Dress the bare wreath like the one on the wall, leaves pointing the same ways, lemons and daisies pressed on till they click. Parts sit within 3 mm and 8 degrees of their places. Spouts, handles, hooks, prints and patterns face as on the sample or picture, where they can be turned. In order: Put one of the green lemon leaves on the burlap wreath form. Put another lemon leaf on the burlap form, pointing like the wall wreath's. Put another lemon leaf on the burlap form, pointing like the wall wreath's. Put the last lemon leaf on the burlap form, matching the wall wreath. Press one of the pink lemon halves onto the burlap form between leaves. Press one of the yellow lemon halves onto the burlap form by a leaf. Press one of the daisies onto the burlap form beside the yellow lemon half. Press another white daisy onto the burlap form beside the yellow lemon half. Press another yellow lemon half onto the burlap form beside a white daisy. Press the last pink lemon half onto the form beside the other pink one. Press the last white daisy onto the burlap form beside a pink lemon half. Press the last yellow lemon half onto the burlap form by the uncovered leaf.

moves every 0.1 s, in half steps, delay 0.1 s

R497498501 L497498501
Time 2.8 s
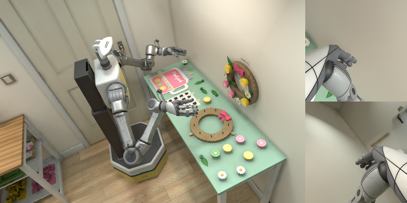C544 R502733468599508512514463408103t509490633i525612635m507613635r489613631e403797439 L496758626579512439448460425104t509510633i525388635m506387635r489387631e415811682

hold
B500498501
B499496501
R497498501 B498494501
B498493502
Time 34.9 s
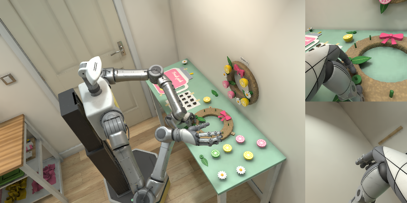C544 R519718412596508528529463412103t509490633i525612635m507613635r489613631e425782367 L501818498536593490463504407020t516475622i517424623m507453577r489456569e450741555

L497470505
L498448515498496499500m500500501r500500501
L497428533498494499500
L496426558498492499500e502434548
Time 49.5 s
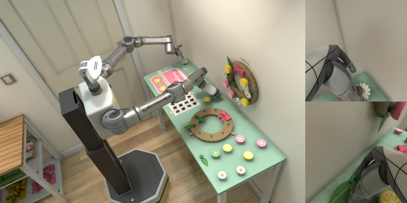C544 R550819563532591527564500423008t517534622i519568623m507547573r489544565e479739500 L499802680546588507515500401021t515476622i517423623m507453580r489457571e398726640

R480466416499538502500t500504498i500495498r500501498
R477472412499538502500t500505498m500501498r500501498
R478476411499538502500t500506498i501494498m500501498
R478480411499538502500t500506498i501493497m500501498r500501498
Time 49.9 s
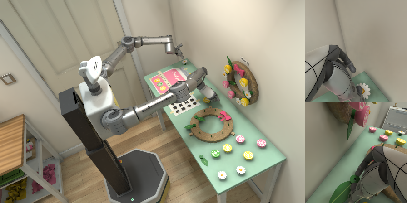C544 R546813545539590518541501409008t517534621i518568623m507548570r489545562e485730490 L499802680546588507515500401021t515476622i517423623m507453580r489457571e398726640

R480484416499538502500t500506498
R482488427499538502500t500507498r500501499
R484494440499536502500t500507498i501493498m500500499
R489502456499530502500
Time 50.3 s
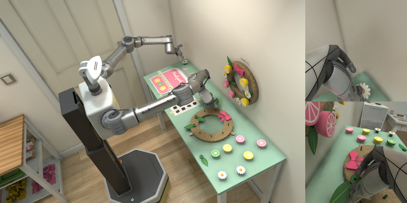C544 R542810528542591507514501401008t517534621i518568623m507548568r489546560e489726481 L499802680546588507515500401021t515476622i517423623m507453580r489457571e398726640

R493508473499520502500
R496506486499510502500t500506499i501495498
Rt500504500i501497499
R498498496498502499500t500503499m500500502r500499502
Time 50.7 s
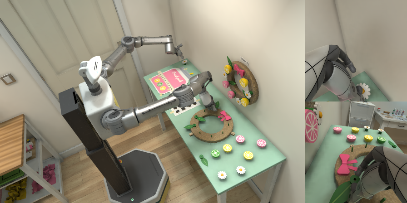C544 R541811523541591501502501400008t517534622i518568624m507548568r489546560e490728479 L499802680546588507515500401021t515476622i517423623m507453580r489457571e398726640

Rt500503499i500498499m500499503
R498498499500500500500t500503499m500499503r500499503
Rt500503499m500500502
R497500498505502499500t500502499m500500502
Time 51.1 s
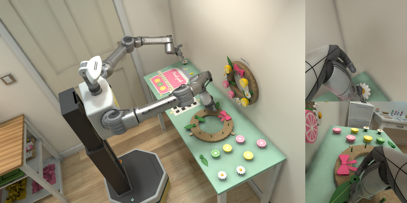C544 R541811523542591500501500400008t517534622i518569624m507547571r489545563e490728479 L499802680546588507515500401021t515476622i517423623m507453580r489457571e398726640

R496500500511504497500m500500502r500500501
R497502498511504497500
R498502496
R497506498503502499500
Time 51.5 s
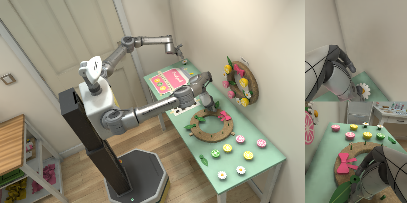C544 R540812524543590505499506400008t517533622i518568623m507548573r489545564e491728477 L499802680546588507515500401021t515476622i517423623m507453580r489457571e398726640

R498510499
R499514497
R498516496
R498516496t500503500m500500501r500499501
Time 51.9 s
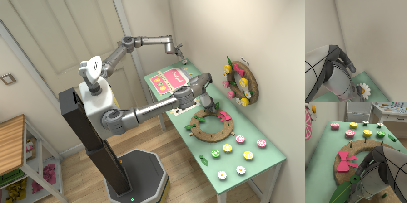C544 R540814524543590505498506400008t517533621i518569623m507548573r489545564e491729478 L499802680546588507515500401021t515476622i517423623m507453580r489457571e398726640

R499514497t500503500i500498500
R499510497t500503500
R499508497t500502499r500500501
hold
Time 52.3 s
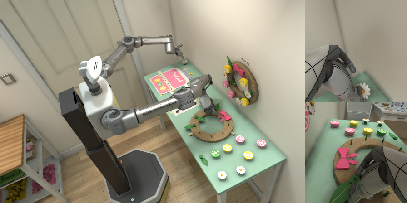C544 R540817524543590505498506400008t517534622i518569624m507548574r489544565e490732478 L499802680546588507515500401021t515476622i517423623m507453580r489457571e398726640

hold
hold
Rt500501500i500499500
R497496498t500500501i500499500
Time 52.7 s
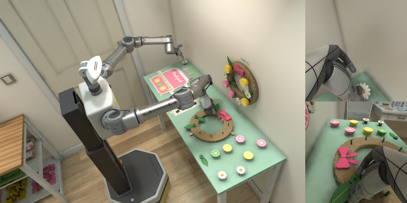C544 R540818524543590505498506400008t517533622i518569624m507548574r489544566e490732478 L499802680546588507515500401021t515476622i517423623m507453580r489457571e398726640

Rt500499500i500501500
R499494497
Rt500499500i500502500
Rt500498500
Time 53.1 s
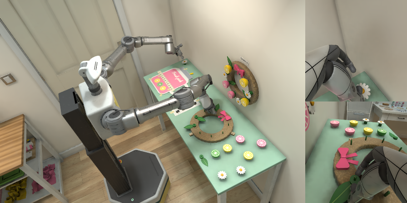C544 R540817524543590505498506400010t517532622i518570624m507548574r489544566e490732478 L499802680546588507515500401021t515476622i517423623m507453580r489457571e398726640

Rt499495500i499505500m500500501r500500501
Rt499493500i499506499m500500504r500499503
Rm500500505r500499504
hold
